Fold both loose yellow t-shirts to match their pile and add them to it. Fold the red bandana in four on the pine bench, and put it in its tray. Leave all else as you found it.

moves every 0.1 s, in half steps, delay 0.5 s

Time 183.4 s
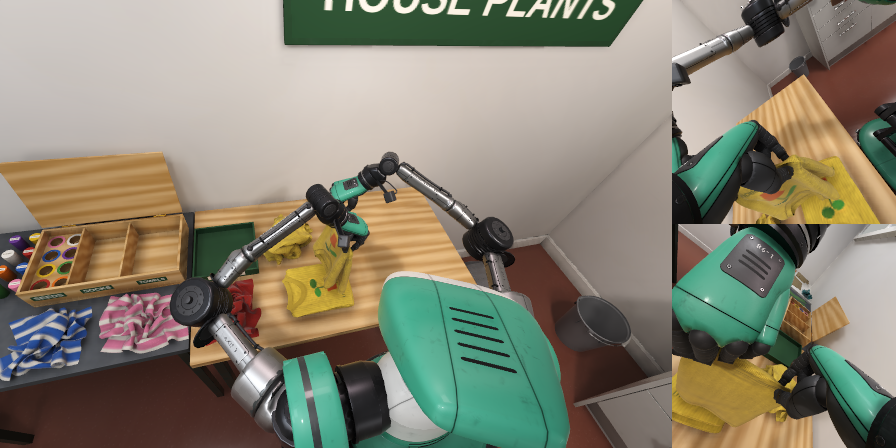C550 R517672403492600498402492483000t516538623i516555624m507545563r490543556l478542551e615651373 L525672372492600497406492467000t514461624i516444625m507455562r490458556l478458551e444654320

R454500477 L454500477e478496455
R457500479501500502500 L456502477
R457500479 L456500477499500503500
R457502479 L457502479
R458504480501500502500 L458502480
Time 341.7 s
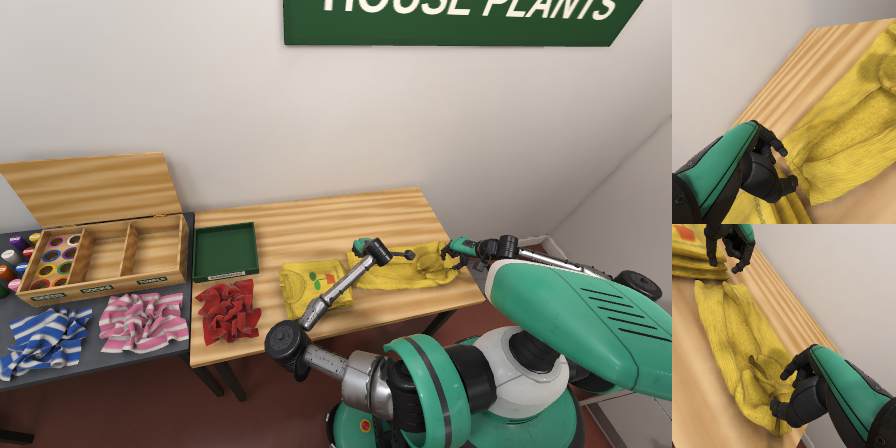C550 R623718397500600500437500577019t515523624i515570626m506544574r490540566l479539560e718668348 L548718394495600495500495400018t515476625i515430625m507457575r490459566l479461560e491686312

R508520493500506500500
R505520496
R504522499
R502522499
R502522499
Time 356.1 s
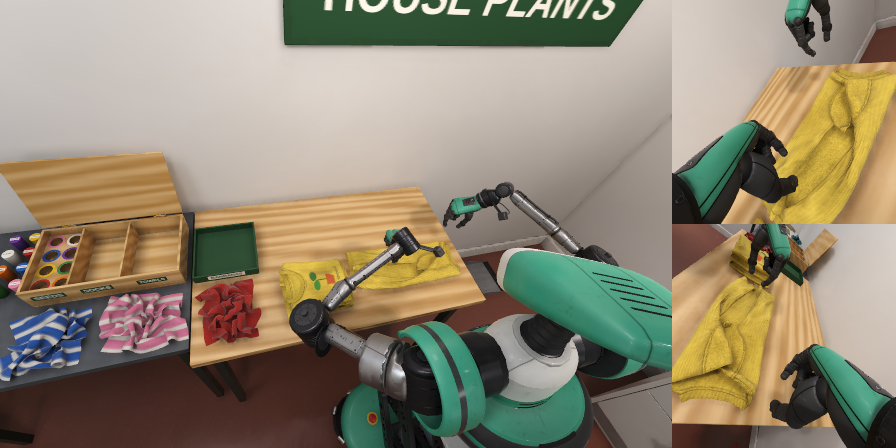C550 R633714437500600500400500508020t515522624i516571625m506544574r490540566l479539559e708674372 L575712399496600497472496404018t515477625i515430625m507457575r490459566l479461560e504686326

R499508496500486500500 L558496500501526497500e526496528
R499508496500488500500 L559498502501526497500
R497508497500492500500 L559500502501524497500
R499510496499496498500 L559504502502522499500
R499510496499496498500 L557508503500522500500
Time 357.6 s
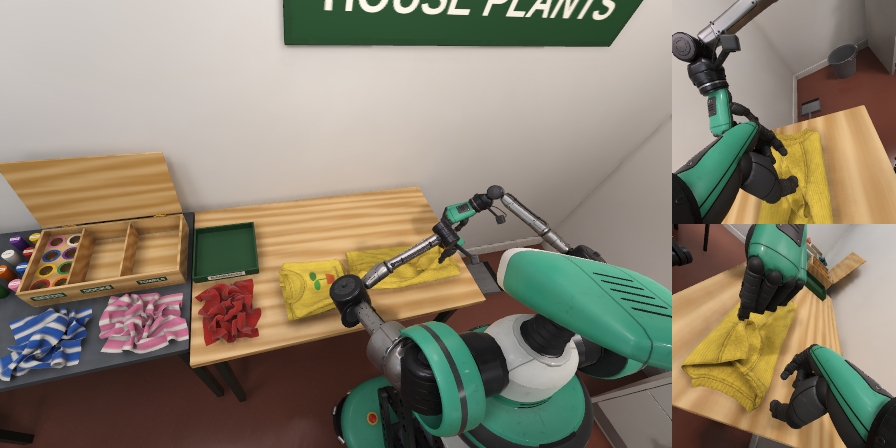C550 R631721434500600500401500486020t515522624i516571625m506544574r490540566l479539559e703677374 L620714400500600499421499439019t515477625i515429625m507457575r490459566l479461560e528688346

R499514496500498500500 L550536506502520499500
R499508498500498500500 L532524504502512499500
hold
R499500498
hold
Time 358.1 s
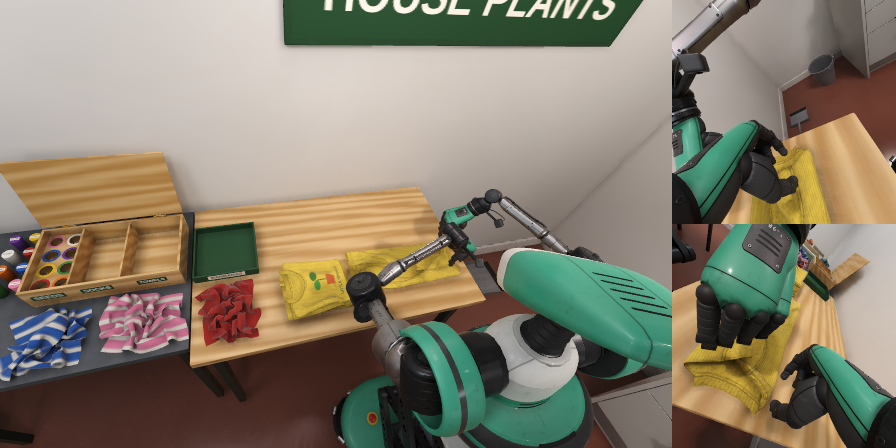C550 R631725433500600500401500484020t515522624i516571625m506544574r490540566l479539559e703678374 L634722401499600499411499454019t515477625i515429625m507457575r490459566l479461560e539690350

hold
R502518499 L500518500
R502536499 L501536502
R501544497 L499544503
R502536499 L501538502e500508496
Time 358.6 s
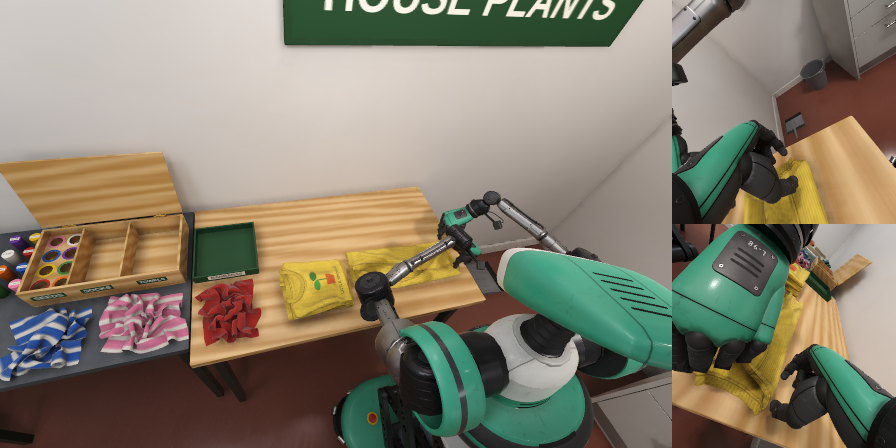C550 R631727433500600500401500483020t515522624i516571625m506544574r490540566l479539559e703679373 L639726402500600500408500461019t515477625i515429625m507457575r490459566l479461560e546691351

R502530499 L500532500
R501524497 L500526500
R499518498 L500516500
R500510500 L500512500
R500506500
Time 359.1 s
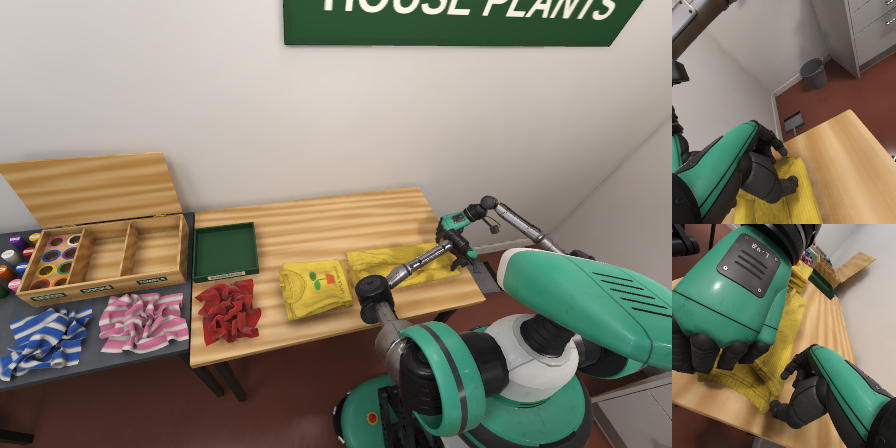C550 R631734433500600500401500483020t515522624i516571625m506544574r490540566l479539559e703681373 L640733402500600500408500461019t515477625i515429625m507457575r490459566l479461560e546693349

Ri499501500
Lt501499500
Rt500502500i499499500
Rt500504500i500497500 Lt501494499i500505499m500500499r500500499l500500499
Rt501510499i501492499m500500497r500500497l500500498 L498510501t502488498i501511498m500500497r500500497l500500497
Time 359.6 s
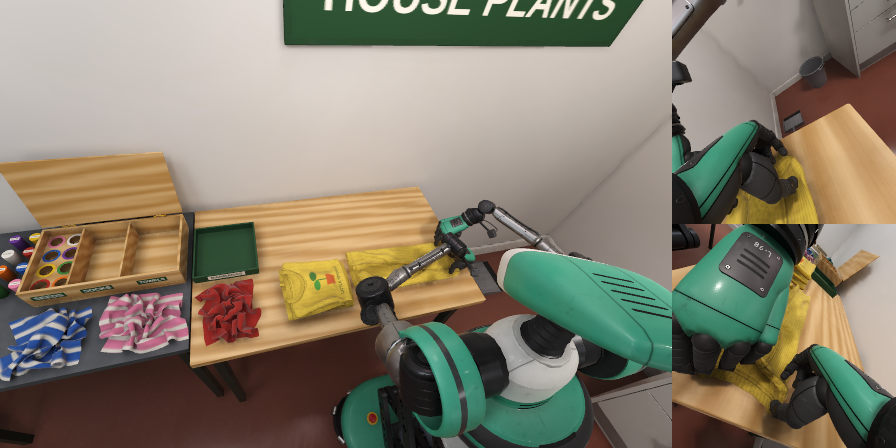C550 R631738432500600500401500483020t515522624i516571625m506544574r490540566l479539559e702683372 L640737402500600501408500461020t514478624i515429625m507457575r490459566l479461560e546694349

Rt501514497i502487497 Lt502485497i502514497l501500497
Rt501513497i502487497m500500497r500500497l501500497 Lt501486497m500500497r500500497
Ri501490498m500500497r500500497l501500497 L500508500t501490498i501507498m500500497r500500497l501499498
R501502502t500505499m500500497r500500497 Lm500500497l501500498
R498502501t500505499i500494499m500500497r500500497l500500498e500492504 L497506499t501494499i500504499m500500497r500500497l500500498
Ri501494499m500500497r500500497l500500498 L497506499m500500497r500500497l500500498
R498502501t501505499m500500497l500500498 L497506497t501494499i500504499m500500497l500500498
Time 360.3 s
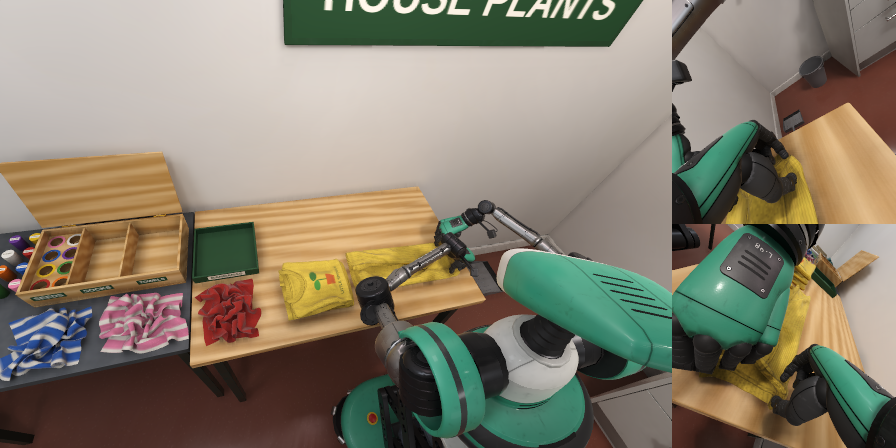C550 R631738432499600500401499483009t515530623i516565624m506544572r490540564l479539558e702683372 L639737402500600500408500461008t515471623i516438624m507457572r490459564l478461557e546694349

Rt501505499i501495499m500500497r500501497l500501498 L497506497t501494499i500505499m500500497r500499497l500499498
R497502499m500500497l500501498 L495506498t501494499m500500497l500499498
R496502500t500506499i500494499m500501498 Lt501493498i501506498
Rt501507498i501493498r499501499l500501499 L495506498i501507498m500499498r500499499l500499499
R496504500t501508498i501493498m500501499 L495506498t501493498l500499499
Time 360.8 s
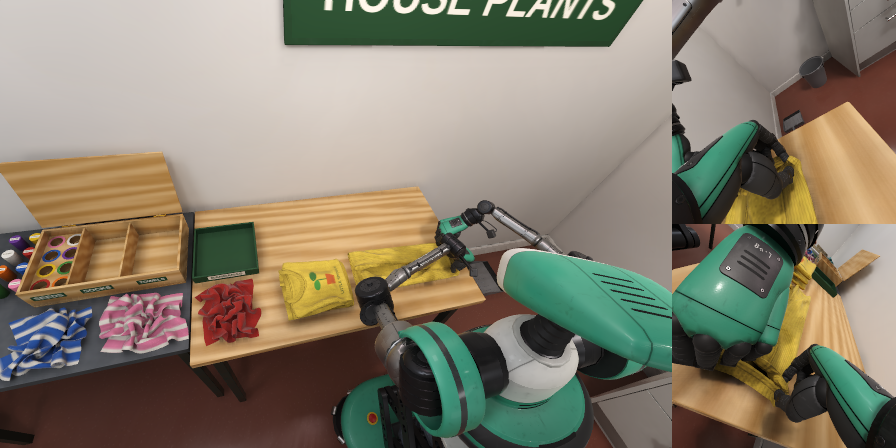C550 R631738432500600500401500483000t515538622i516557623m506543567r490540560l479539554e702682373 L639737402500600501408500461000t515463622i517444623m507457568r490460560l479460554e546694349

R495504498t501509497i501492497r500501499l500501499 L493506499498500501500r500499499
Rr500502499 Li501508498m500499499r499499499
R496504500 L493506499
R496504500 Lt501493498
Lt502492498i502509497r500499500
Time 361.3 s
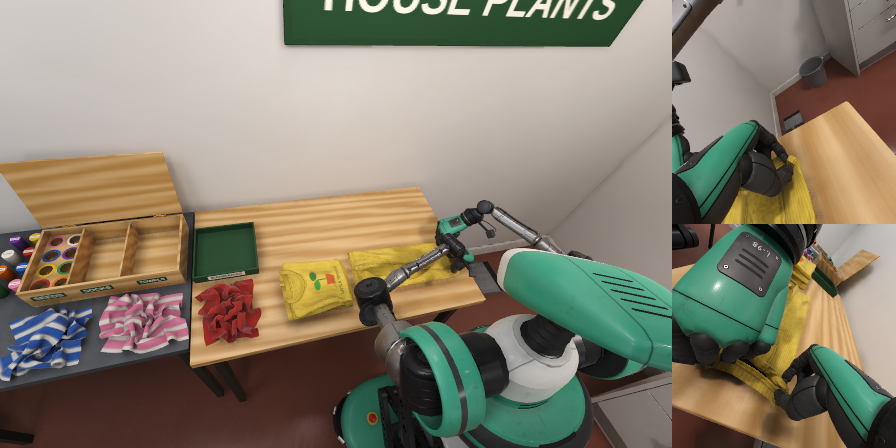C550 R630738432500600500401500483000t515538623i517555624m506544563r490541557l479541552e702682373 L639737402500600501408500461000t515461622i516444623m507456564r490459557l478459552e545694348

R497502499 L496508500
hold
L495508498
Li501510497
hold
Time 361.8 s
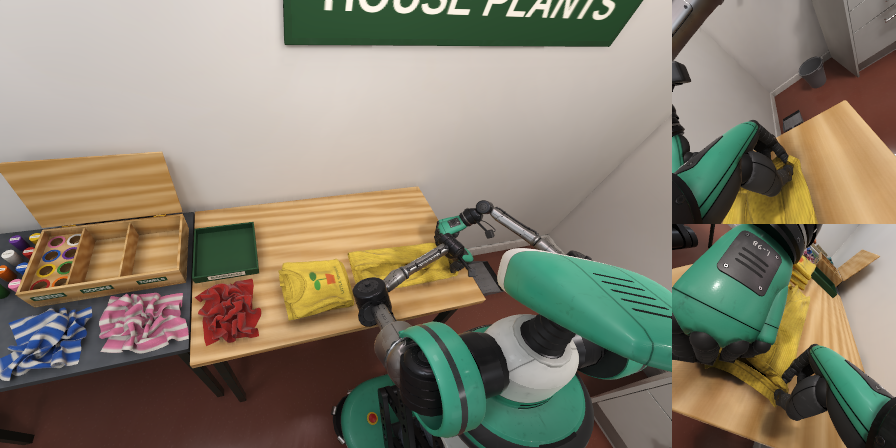C550 R629738432500600500401500483000t515538623i516555624m506545563r490543556l478542551e701682373 L638737402500600500408500461000t515461622i516444624m507455562r490458556l478458551e544694348

Lt501492497
Lt501491497
Li501510496
R497500499 L496504500
R499494498 L497498499
R500484500t501509497 L498490501
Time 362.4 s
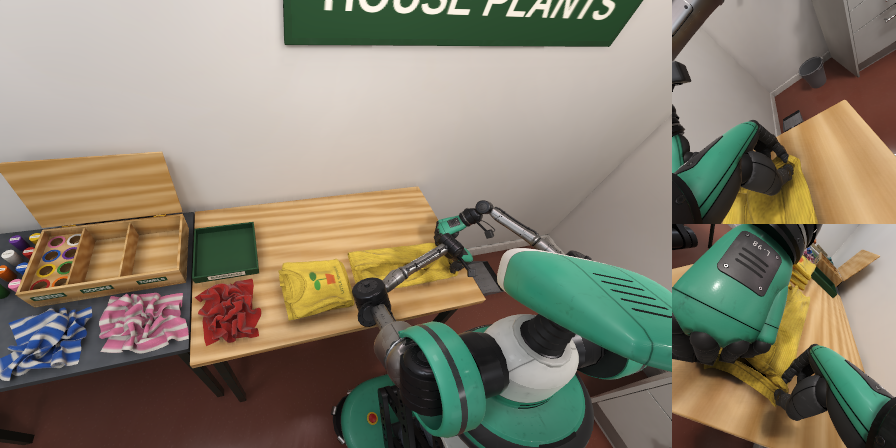C550 R629738432500600500401500483000t515538623i516555624m506545563r490543556l478542551e701682373 L637737401500600500408500461000t515461623i517444624m507455562r490457556l478458551e544694348

R501476502 L500480500
R500466500 L500470500
R500464500 L502466499
R502476499 L500476500
hold
R500500500
hold
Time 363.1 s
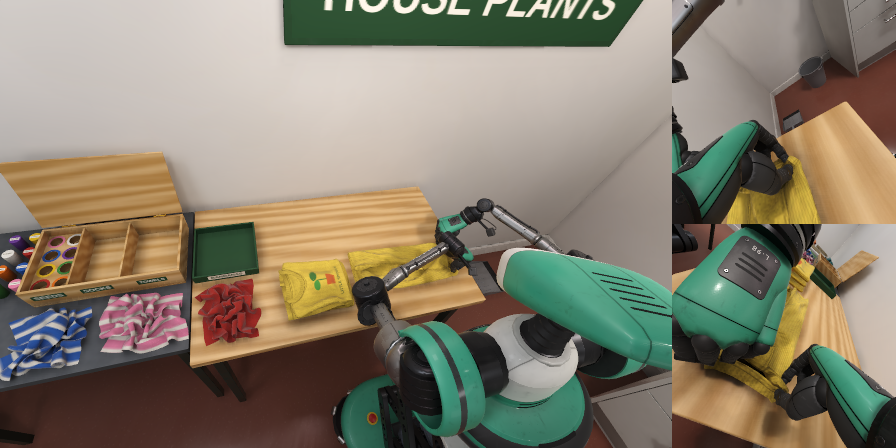C550 R629735432500600500401500483000t515539622i516555624m506545563r490543556l478542551e702682373 L637735402500600500408500461000t515460622i516444624m507455562r490457556l478458551e544694348

hold
hold
R514496503 L514498503
R526494507 L528496506
R533492508 L533492508
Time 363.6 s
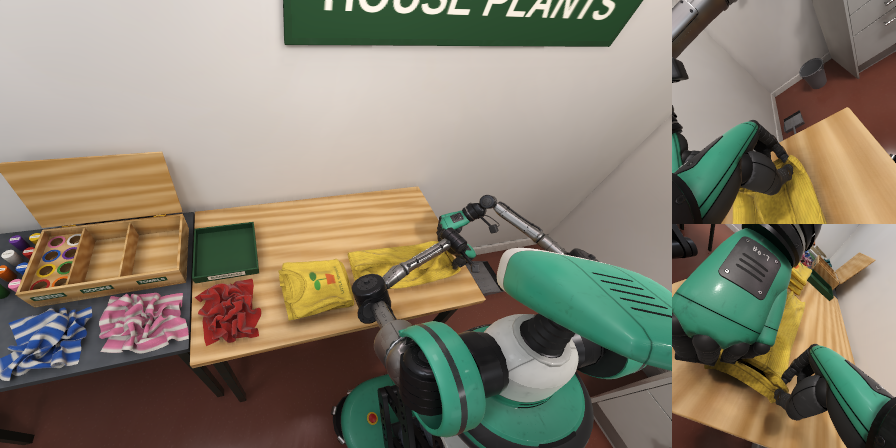C550 R629731432500600500401500483000t515539622i516555624m506545563r490543556l478542551e703680373 L637731402500600500408500461000t515460622i516444624m507455562r490457556l478458551e544692349

R531492507 L531490507
R525488507 L524486506e518484512
R519486505 L519484505e512478514
R517482504 L515482505e508476514
R514480503 L515480505e507476512
R510476503 L512476502e503474512
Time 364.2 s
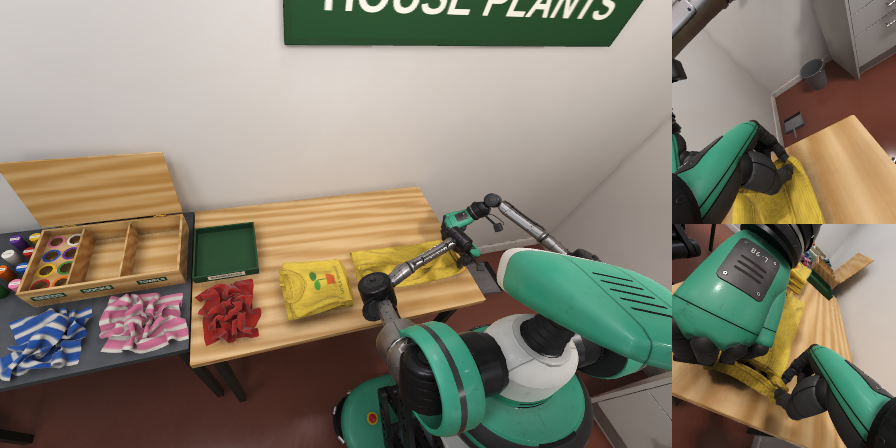C550 R634730433500600500401500483000t515539622i516555624m506545563r490543556l478542551e704680373 L642730403500600500408499461000t515460622i516444624m507455562r490457556l478458551e548691351

R504470500 L505470502e498472512
R493460499 L491458499e484466513
R479450496 L477448496e471468509
R461440494 L463440493e460474503
R451436492 L453436491e456478498
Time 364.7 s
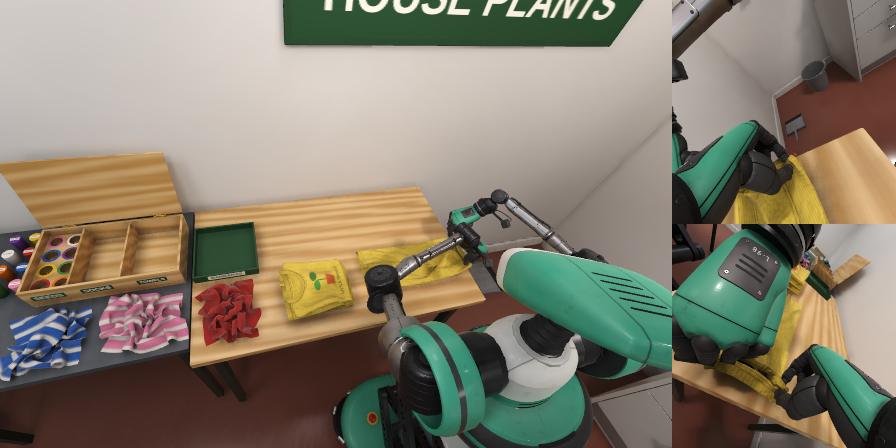C550 R639726435500600500401500483000t515539622i516555624m506545563r490543556l478542551e706678372 L647726404500600500408500461000t515460622i516444624m507455562r490457556l478458551e551686354

R446438489 L447440491e451480496
R445446487 L445446487
R442452484 L443452486
R438456486 L440456485499500498500
R433460484501500497500 L438462484500500496500
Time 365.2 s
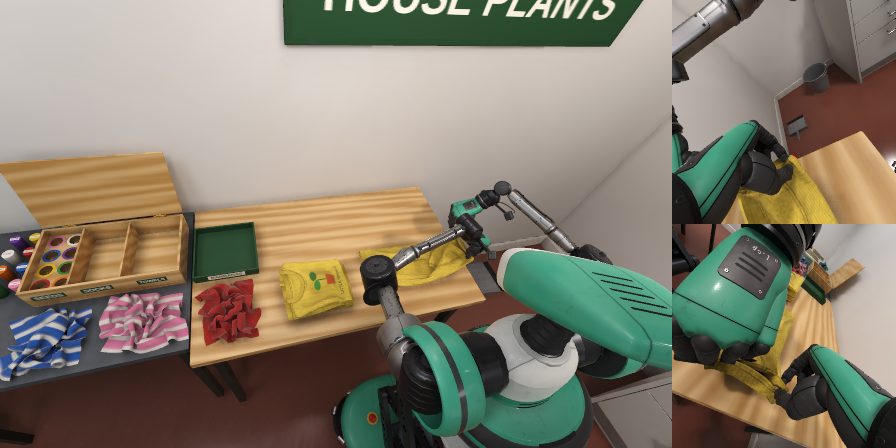C550 R634714434500600500401500483000t515539622i516555624m506545563r490543556l478542551e705675374 L642714403500600500408500461000t515460622i516444624m507455562r490457556l478458551e547679356

R431466483500500494500e458482525 L432466482502500495500e443510471
R428472482501500491500 L428474482501502493500
R426480482501500491500 L426480482501502493500
R425490480501500493500 L424490483501500493500
R423496481503500492500 L423496481503500492500
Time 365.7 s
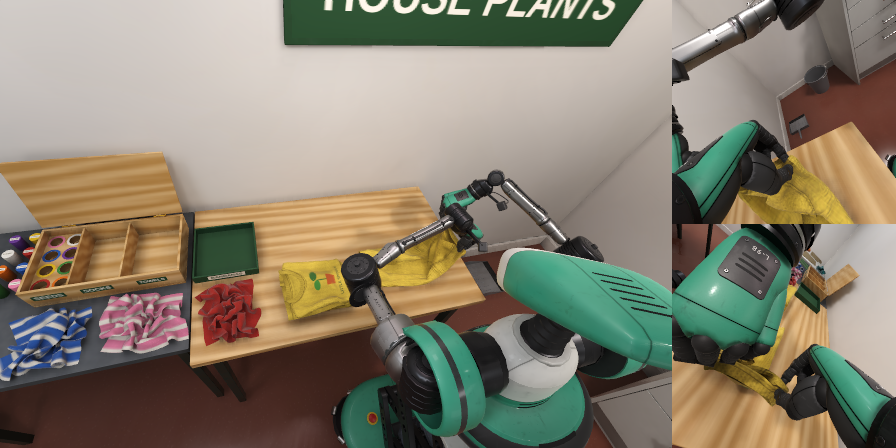C550 R619701431500600500401500483000t515539622i516555624m506545563r490543556l478542551e699672379 L627701400501600500408501461000t515460622i516444624m507455562r490457556l478458551e534675354

R423500481503500492500 L423500479503500492500
R423500481501500493500 L423500481503500492500
R423506481501500493500 L423506481501500493500
R426512482503500492500e437488508 L426514482501500493500
R428522482503500492500e438490506 L428524482501500493500
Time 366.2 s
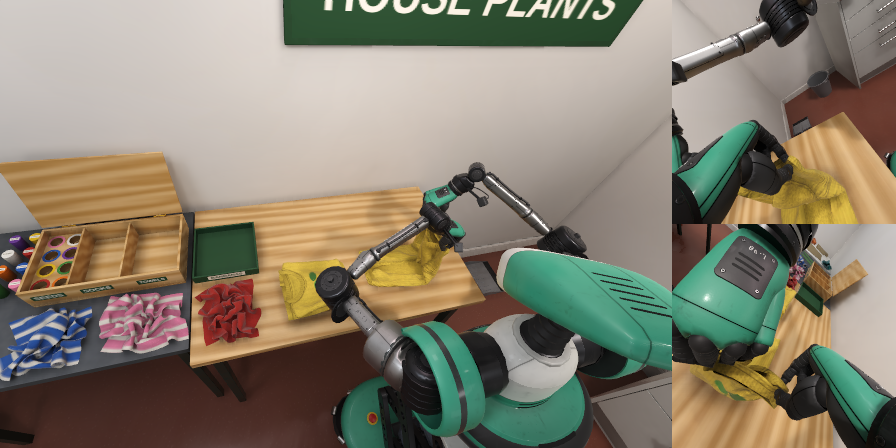C550 R601696427507600501402508483000t515539622i516555624m506545563r490543556l478542551e686668385 L609696396507600503408508461000t515460622i516444624m507455562r490457556l478458551e518678345

R431528483501500493500 L430530481503500492500
R433536484501500493500 L432538482503500492500
R434538486501500493500 L436540485503500492500
R438544486503500492500 L438546486501500493500
R445548486503500490500 L443548486502500495500
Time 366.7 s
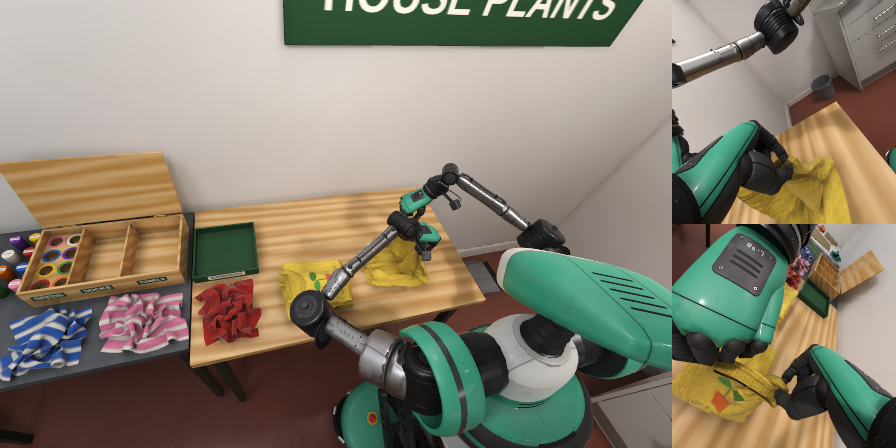C550 R582698422515599503403515483000t515539622i516555624m506545563r490543556l478542551e670666388 L590698392514599506409515462000t515460622i516444624m507455562r490457556l478458551e504681330

R454548488503500492500 L452548487502502495500
R460546490502500495500 L460546490502502495500
R467544494502500495500 L467546494502500495500
R474542493500500496500 L474542493502500495500
R486528497501500497500 L483528496
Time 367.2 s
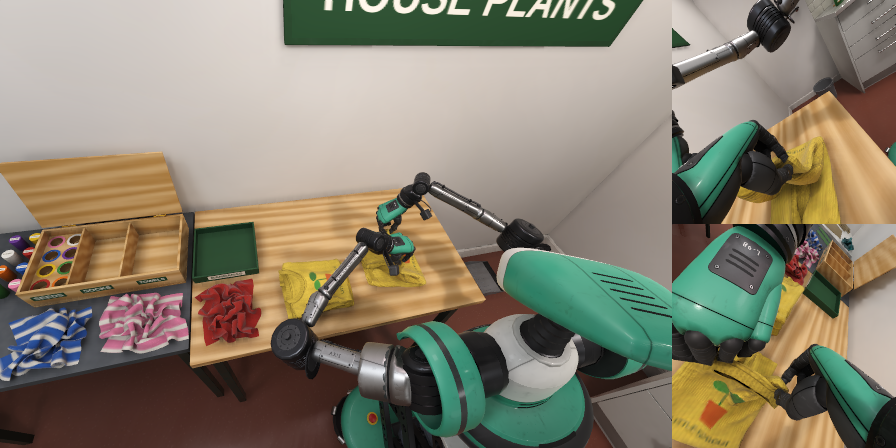C550 R566708419522597504404523483000t515539622i516555624m506545563r490543556l478542551e653667388 L574708388521597509410523462000t515460622i516444624m507455562r490457556l478458551e494683312

hold
hold
R502498499
hold
hold
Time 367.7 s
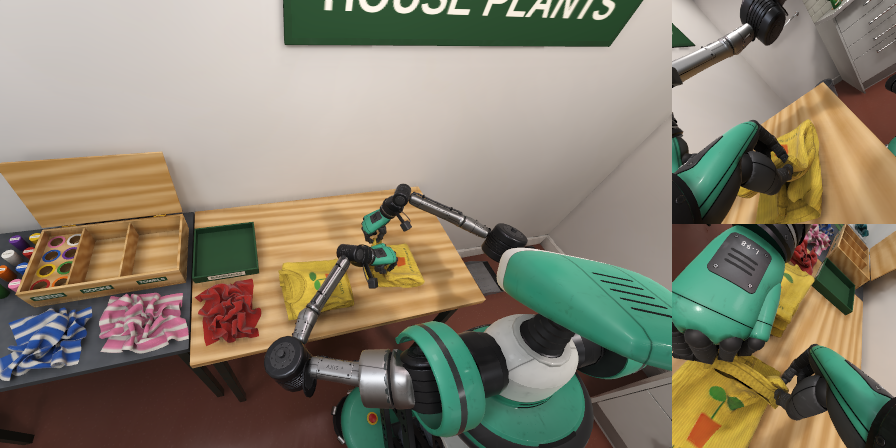C550 R557719417528596504405528484000t515538622i516555624m506545563r490543556l478542551e641669384 L565719386526596511411528463000t515460622i516444624m507455562r490457556l478458551e492684301

R494514500501500497500 L496514500501500497500
R489530500500500496500e475492493 L489530500502500495500e498502490
R487538499500500494500e470488490 L487538499502500495500
R487532501502500495500e474486493 L487534499502500495500
R490530497502500495500e477496492 L490532497
